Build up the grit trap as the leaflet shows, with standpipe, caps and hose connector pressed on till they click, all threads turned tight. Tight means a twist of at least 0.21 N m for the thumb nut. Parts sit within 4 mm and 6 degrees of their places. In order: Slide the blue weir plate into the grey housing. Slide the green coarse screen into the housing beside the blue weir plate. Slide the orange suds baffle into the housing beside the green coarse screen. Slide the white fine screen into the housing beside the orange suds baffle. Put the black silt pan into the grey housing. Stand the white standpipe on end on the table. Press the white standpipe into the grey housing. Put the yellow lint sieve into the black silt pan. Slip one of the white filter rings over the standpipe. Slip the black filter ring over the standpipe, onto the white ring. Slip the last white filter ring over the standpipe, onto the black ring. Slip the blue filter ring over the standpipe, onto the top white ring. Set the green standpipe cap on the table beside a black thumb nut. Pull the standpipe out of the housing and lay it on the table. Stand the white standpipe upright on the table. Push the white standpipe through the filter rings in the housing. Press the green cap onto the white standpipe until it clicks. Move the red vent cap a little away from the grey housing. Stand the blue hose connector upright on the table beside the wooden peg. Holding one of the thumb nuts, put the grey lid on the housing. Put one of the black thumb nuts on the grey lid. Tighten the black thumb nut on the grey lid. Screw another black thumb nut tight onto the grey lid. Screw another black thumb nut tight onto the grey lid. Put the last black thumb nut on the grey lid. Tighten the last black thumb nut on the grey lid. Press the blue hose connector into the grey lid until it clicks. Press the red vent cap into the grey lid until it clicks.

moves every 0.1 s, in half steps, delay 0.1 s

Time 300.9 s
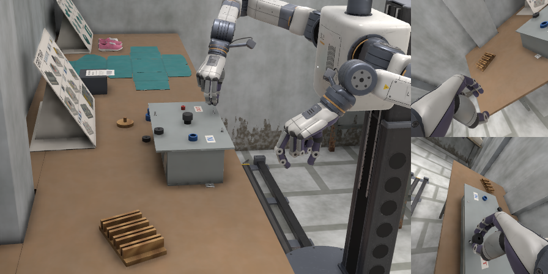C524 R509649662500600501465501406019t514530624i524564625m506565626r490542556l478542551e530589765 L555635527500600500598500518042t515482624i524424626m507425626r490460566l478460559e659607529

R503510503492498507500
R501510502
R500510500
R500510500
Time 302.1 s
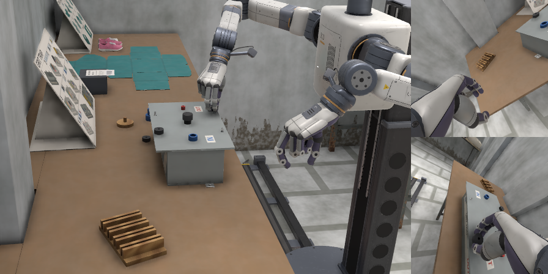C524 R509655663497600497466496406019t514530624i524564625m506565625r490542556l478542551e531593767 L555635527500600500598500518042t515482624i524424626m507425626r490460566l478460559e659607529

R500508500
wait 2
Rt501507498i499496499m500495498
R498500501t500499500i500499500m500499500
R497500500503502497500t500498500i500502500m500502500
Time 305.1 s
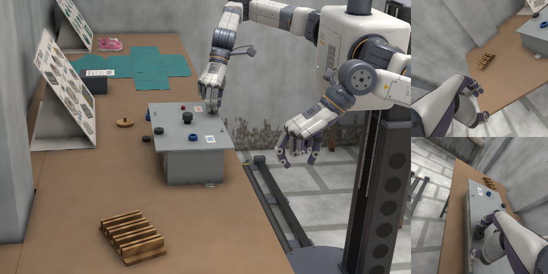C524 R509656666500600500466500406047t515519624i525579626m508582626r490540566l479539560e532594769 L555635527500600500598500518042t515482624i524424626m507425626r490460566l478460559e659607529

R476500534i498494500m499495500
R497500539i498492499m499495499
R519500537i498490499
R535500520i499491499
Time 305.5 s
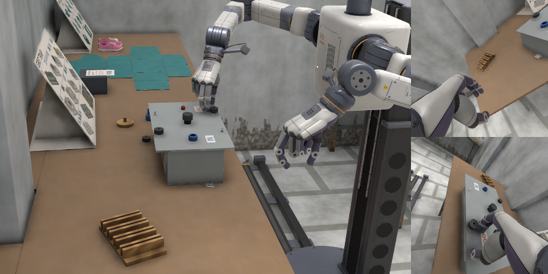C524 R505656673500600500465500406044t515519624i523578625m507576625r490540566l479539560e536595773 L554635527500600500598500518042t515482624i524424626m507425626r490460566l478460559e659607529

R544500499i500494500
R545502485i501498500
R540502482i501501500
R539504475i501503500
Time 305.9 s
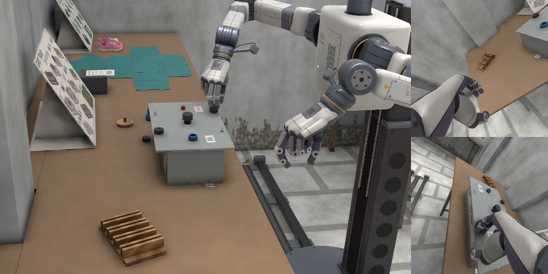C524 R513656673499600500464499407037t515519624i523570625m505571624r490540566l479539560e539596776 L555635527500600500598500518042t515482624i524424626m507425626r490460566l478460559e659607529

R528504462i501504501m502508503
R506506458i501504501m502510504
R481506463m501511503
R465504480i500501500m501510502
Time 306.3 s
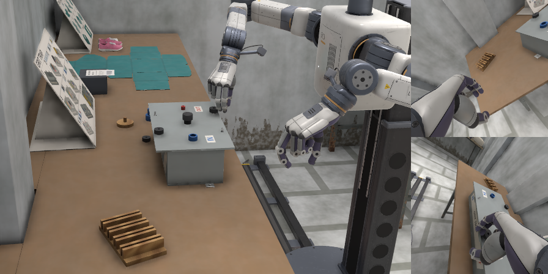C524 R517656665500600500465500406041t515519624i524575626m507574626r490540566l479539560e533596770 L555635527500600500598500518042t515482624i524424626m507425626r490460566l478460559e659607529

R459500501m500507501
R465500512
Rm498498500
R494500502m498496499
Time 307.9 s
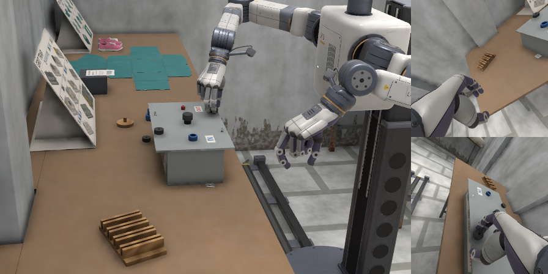C524 R508656666500600500465500406042t515518624i524579626m506572624r490540566l479539560e533596769 L555635527500600500598500518042t515482624i524424626m507425626r490460566l478460559e659607529

R477502538i498492499m500499500
R497502539i499490499m500504501
R519500534i500491499m500505501
R533498517
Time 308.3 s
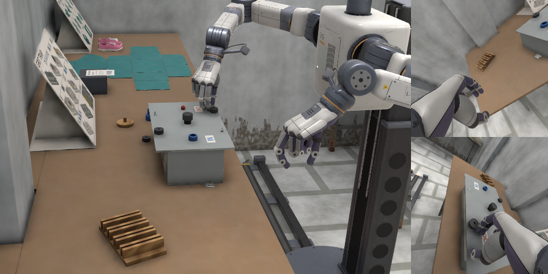C524 R506657674500600500465500406038t515519624i523570625m506574625r490540566l479539560e537597775 L555635528500600500598500518042t515482624i524424626m507425626r490460566l478460559e659607529

R540500500i501501500
R539500487i501505500
R539500484i501506501
R540502473i500505501
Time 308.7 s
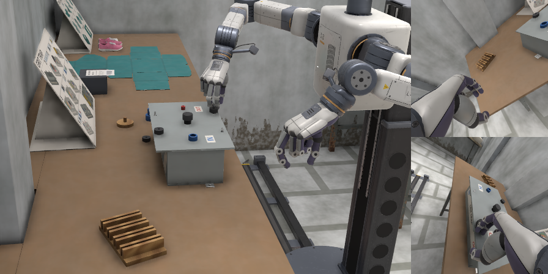C524 R513656673499600500464499407038t515519624i523572625m504571624r490540566l479539560e539597776 L554635527500600500598500518042t515482624i524424626m507425626r490460566l478460559e659607529

R530504464m502507502
R506506458m502510503
R480506464m502511504
R463504482m502511503
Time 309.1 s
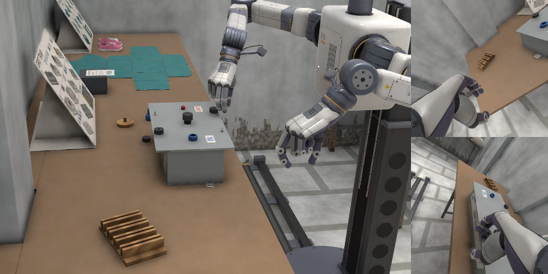C524 R518656666500600500465499406040t515519624i523575626m507572624r490540566l479539560e535597772 L555635527500600500598500518042t515482624i524424626m507425626r490460566l478460559e659607529

R455502499m500508502
R454500514m499503500
R456500519m498498500
R464500526i500497499m499495499
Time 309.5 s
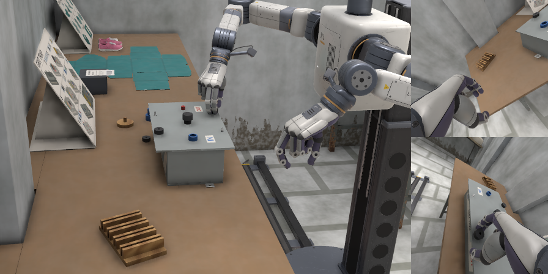C524 R508656667500600500465500406048t515519624i525581626m507581627r490540566l479539560e533598770 L555635527500600500598500518042t515482624i524424626m507425626r490460566l478460559e659607529

R475500535i499493499m499495499
R494502542i499491499m499496499
R512502545i499490499
R529500528i499491499
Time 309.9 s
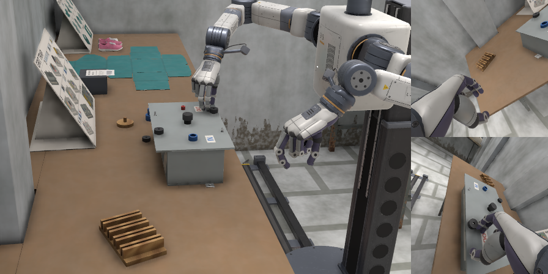C524 R505657673500600500465500406043t515519624i524577625m506577626r490540566l479539560e536598774 L555635527500600500598500518042t515482624i524424626m507425626r490460566l478460559e659607529

R540498494i500498500m500499500
R543500476i500502501
R542502475i501504501
R539502472
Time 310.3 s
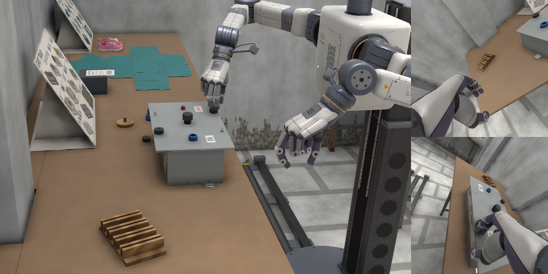C524 R514656673499600500464499407037t515519624i524574626m504569624r490540566l479539560e539598776 L554635527500600500598500518042t515482624i524424626m507425626r490460566l478460559e659607529

R528504462i500502500m502508502
R506506455m502510502
R485506455m502511502
R468504475m501510502
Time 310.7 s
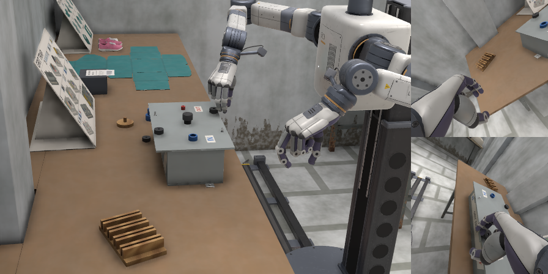C524 R518656666500600500465500406041t515519624i524575626m507574625r490540566l479539560e535599772 L555635527500600500598500518042t515482624i524424626m507425626r490460566l478460559e659607529

R460500506m500503501
R457498524m499498500
R457498524m499496499
R463500527m499494499
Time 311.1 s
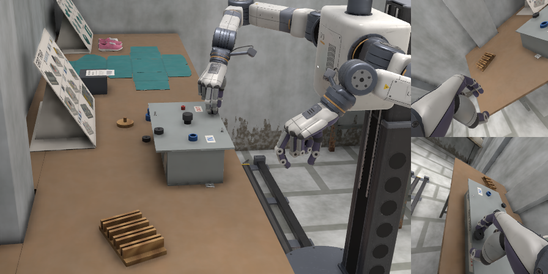C524 R509656666500600500465500406046t515519624i525580626m507580626r490540566l479539560e533599769 L555635527500600500598500518042t515482624i524424626m507425626r490460566l478460559e659607529

R475502535i498493499
R495502544i499492499
R514500544i499491499
R529498525
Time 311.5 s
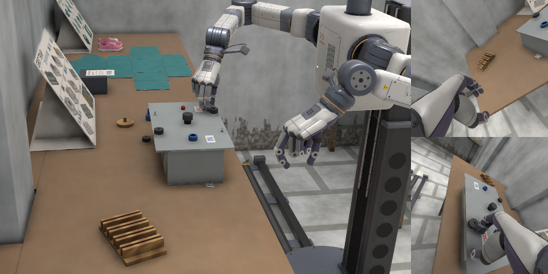C524 R506657675500600500465500406041t515519624i523574625m506575625r490540566l479539560e538600776 L555635527500600500598500518042t515482624i524424626m507425626r490460566l478460559e659607529

R540500494i501500500
R544502478i501502500
R543500476i500503501
R539502475i500504501m501503500
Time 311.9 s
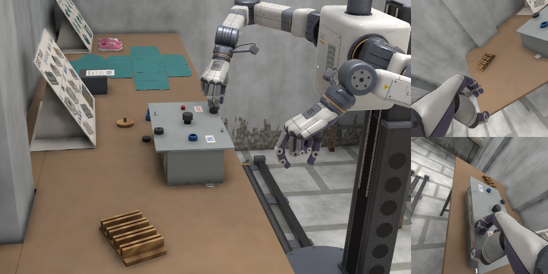C524 R514656673499600500464499407038t515519624i524574625m505569624r490540566l479539560e539600776 L555635527500600500598500518042t515482624i524424626m507425626r490460566l478460559e659607529

R527504464
R506506455m502509502
R485506455m501510503
R467502471m501509502
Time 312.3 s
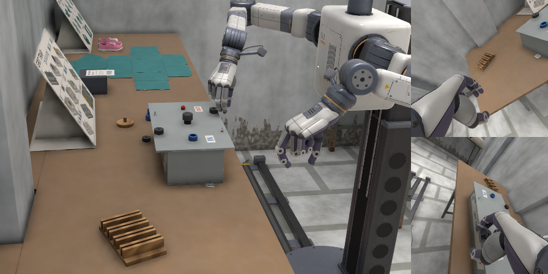C524 R518656666500600500465500406042t515519624i524576626m507575625r490540566l479539560e535600772 L555635527500600500598500518042t515482624i524424626m507425626r490460566l478460559e659607529

R458500491m500501500
R464498504m499497500
R483498504
Rm499497500
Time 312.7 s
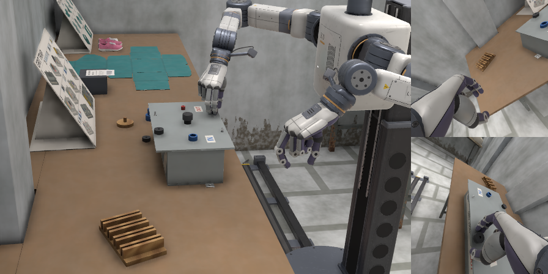C524 R510656664500600500465500406043t515519624i524576626m507577626r490540566l479539560e531601768 L555635527500600500598500518042t515482624i524424626m507425626r490460566l478460559e659607529

hold
hold
R496502495t500505500i500494500m500494500
R494504490
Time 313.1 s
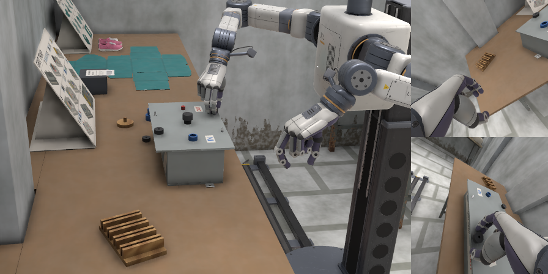C524 R510657663500600500465500406040t515519624i524575626m506574626r490540566l479539560e531601767 L555635527500600500598500518042t515482624i524424626m507425626r490460566l478460559e659607529

R495504491i500494500m500494500
R499502496t500504500i500494500m500494500
R500500500498500501500t500504500i500494500m500494500
Rt500504500i500494500m500494500
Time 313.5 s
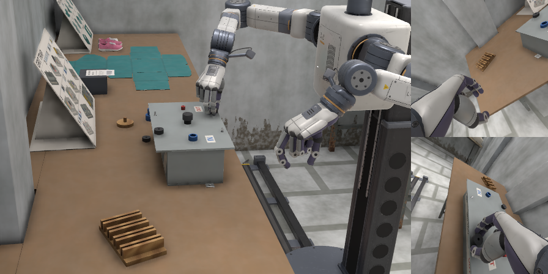C524 R509657662500600500465500406028t515524624i524567626m506567626r490540566l479539560e530601766 L555635527500600500598500518042t515482624i524424626m507425626r490460566l478460559e659607529

Rt500504500i500493500m500494500
Rt500505500i500493500m500499499
Rt500506498i499496498m500495497
Rt501519494i498491496m500490495r500501498l500501498
Rt502524492i498489495m500488495r500500497l501500497
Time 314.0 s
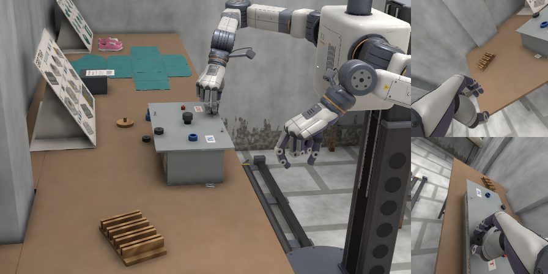C524 R509657662499600499465499406020t516528624i524562626m506563625r490540566l479539559e530601767 L555635527500600500598500518042t515482624i524424626m507425626r490460566l478460559e659607529

R500500500t502522493r500500497l501500497
Rt501522493i498488496m499487495r500500497l501501497
Rr500500497l501500497
Rm499488495r500500497l500500498
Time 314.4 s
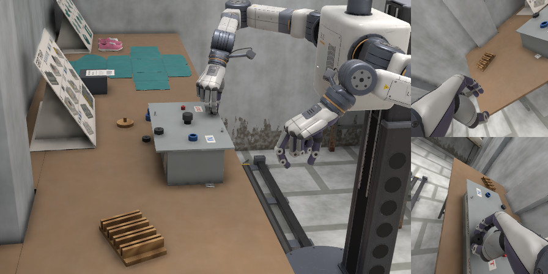C524 R509657662499600499465499406019t516528624i524562625m506562625r490540562l479540556e530601767 L555635527500600500598500518042t515482624i524424626m507425626r490460566l478460559e659607529

Rr500500497l500500498
R500500500500504500500
R501500502502522499500r500501497l500501498
R501500502502544499500
